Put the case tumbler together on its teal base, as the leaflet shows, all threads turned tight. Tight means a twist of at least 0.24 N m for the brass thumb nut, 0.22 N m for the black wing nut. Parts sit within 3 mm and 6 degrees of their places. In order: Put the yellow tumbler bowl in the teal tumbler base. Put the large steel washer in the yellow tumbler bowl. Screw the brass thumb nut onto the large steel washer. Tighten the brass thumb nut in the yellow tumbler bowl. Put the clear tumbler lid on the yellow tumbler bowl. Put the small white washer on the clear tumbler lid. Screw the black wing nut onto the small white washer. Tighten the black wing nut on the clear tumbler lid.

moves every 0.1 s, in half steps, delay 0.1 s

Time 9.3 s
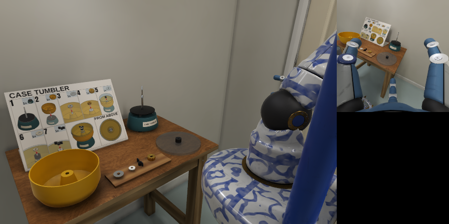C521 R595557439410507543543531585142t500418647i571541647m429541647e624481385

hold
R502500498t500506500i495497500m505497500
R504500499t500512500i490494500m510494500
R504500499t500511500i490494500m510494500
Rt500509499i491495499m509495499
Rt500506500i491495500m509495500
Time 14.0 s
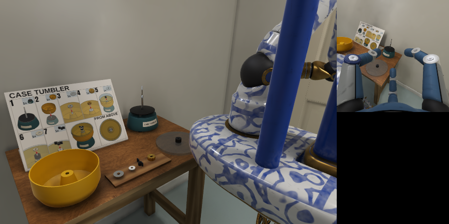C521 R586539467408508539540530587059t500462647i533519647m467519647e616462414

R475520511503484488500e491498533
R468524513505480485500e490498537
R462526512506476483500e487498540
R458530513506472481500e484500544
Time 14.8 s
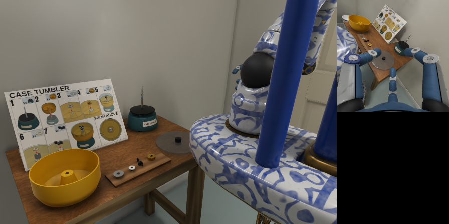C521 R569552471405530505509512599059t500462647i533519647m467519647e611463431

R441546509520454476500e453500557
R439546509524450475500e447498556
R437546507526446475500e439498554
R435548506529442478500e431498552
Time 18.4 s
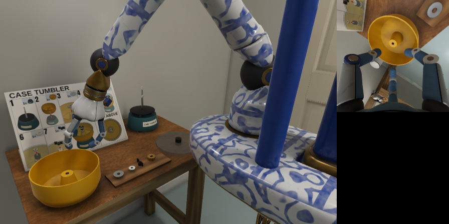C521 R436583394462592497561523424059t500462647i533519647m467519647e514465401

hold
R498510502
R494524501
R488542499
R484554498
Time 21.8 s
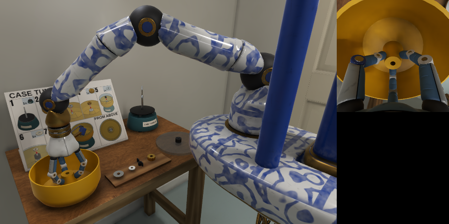C521 R423614392500600500566500425035t500475645i522512645m477513646e487502398

Rt500518492i476488487m525485486
Rt500516493i479490489m522487488
hold
Rt500517492i477489487m524486486
Rt500520491i474487485m527484484
Rt500522489i471485482m530482481
Rt500524488i469485480m531481479
Rt500521490i472486483m529483482
Rt500516493i478490489m523487488
hold
Rt500517493i477489488m524486487
Rt500520491i474487485m527484484
R502490500t500524488i469485481m532481479
R502480500t500518492i475489487m525485486
R505462507t500516493i478491489m523487488
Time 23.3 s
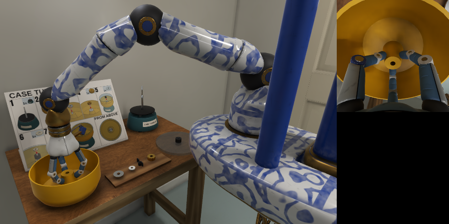C521 R423613392500600500566500425035t500475645i522512645m477513646e488501398

R512440521500502500500t500517493i477489488m524486487
R523428542500506500500t500520491i474487485m528484484
R536428561500508500500t500522489i471486482m531482480
R543432573500508498500t500524488i470485481m532482479e538434531
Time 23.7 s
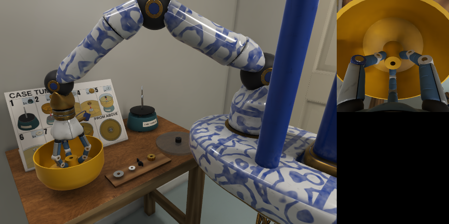C521 R427601399499600500564500423035t500475645i522512645m476513646e492492401

R547432576500508498500e541438529
R547432576500510498500e544442532
R544432577500510500500e546446533
R544432579500510500500e546450531
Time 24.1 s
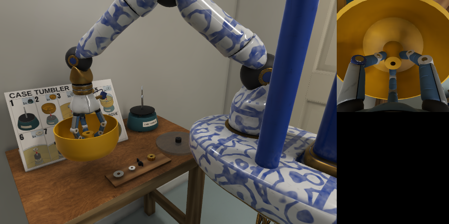C521 R435588413500600500559500419035t500476645i522512645m477513646e501478408

R544434577500508498500
R546436580500508498500
R543442583500510498500
R542446587500510498500
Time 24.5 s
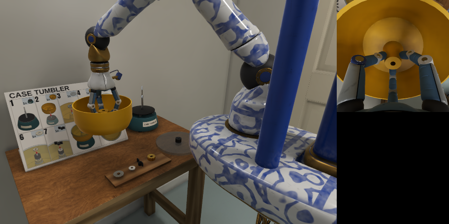C521 R445573433499600500553500415035t500476645i522512645m477513646e511467415

R539448591500508498500
R539452593500508500500
R536458596500510500500
R536464598500510498500e512498527
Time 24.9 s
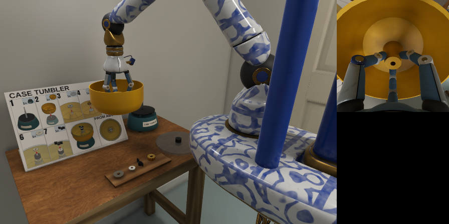C521 R453562452499600500547500412035t500476645i522512645m477513646e519463422

R533466601500510498500
R531472601500510500500
R530478603500510500500
R526484604500510500500
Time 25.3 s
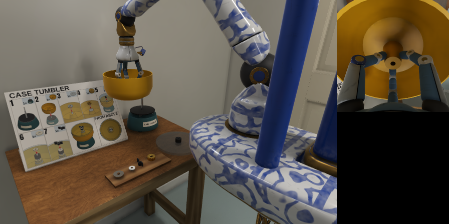C521 R459557472500600500541500409035t500476645i522512645m477513646e521463430

R524486606502510500500t500523489i469486481m532481479
R523490608502508500500
R524494606500508500500
R523494601500508500500
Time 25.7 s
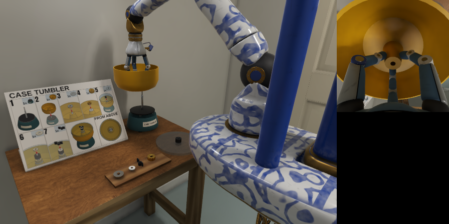C521 R464554498500600499534500406035t500476645i522513645m476513646e520469441

R519494592502508500500
R515496571502506500500
R510498545502504500500
R505498524
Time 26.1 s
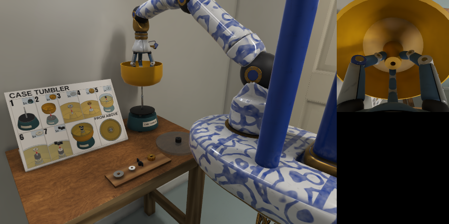C521 R468553516500600499529499404035t500476645i522513645m476513646e519479453

R502500509
R500502502
hold
R500498498500502500500
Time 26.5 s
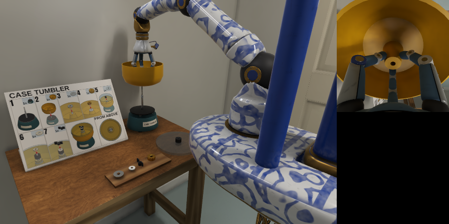C521 R468554518500600500529500404035t500476645i522513645m476513646e519481455

hold
R500498500500500500500
R500498500
hold
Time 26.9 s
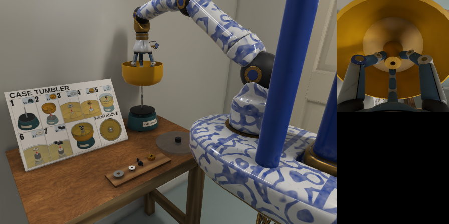C521 R468554518500600500528500404035t500476645i522513645m476513646e519481455

hold
R495504503t499522489m533482478
R490512508
R492518508e487518505
R497522503
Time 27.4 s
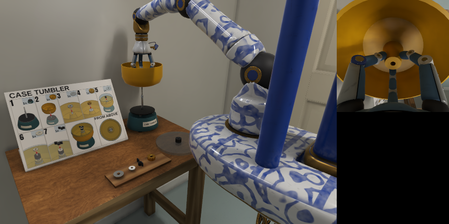C521 R467555519500600500529500404035t500476645i522513645m476513646e518483456

R500530500
R500540498
R500548500
R500552500
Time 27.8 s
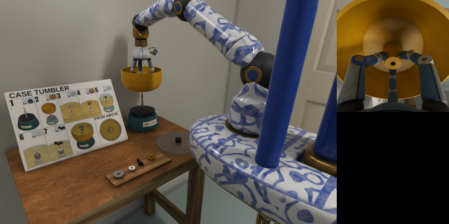C521 R466562519500600500528500404035t500476645i522513645m477513646e516485457

R502556500
R500558498
R500558498
R501556496
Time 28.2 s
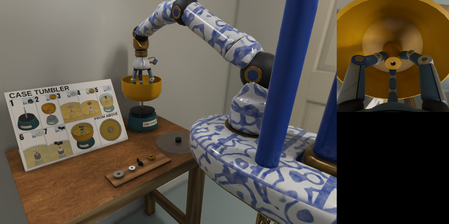C521 R466575519500600500528500404035t500476645i522513645m477513646e515489458

R501554496
R501552496
R501540496
R501524496
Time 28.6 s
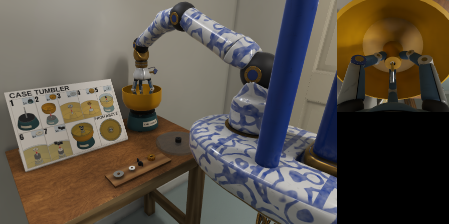C521 R466587519500600500528500404035t500475645i522512645m477513646e513494460

R501510496
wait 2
R501502496t500512495i484493492m519490491
Rt500501500i499500500m501500500
Rt500499500i501501500m499500500
Rt500499500i501501500m499501500
